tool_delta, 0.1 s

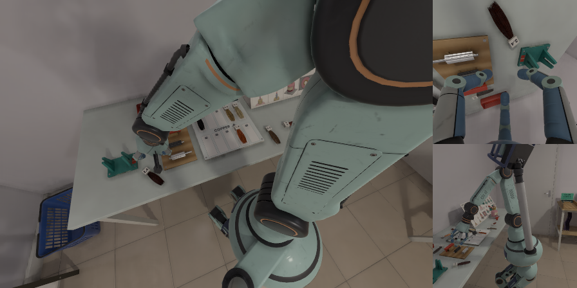R -241 468 259, -42 88 21, -88 -45 14, 51, tips 0 -34 146, 29 17 147, -29 17 146. Base. Camera 598, 0 86 52, 100 0 0

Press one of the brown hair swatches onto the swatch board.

R501501501501501498501t500500500i500500500m500500500
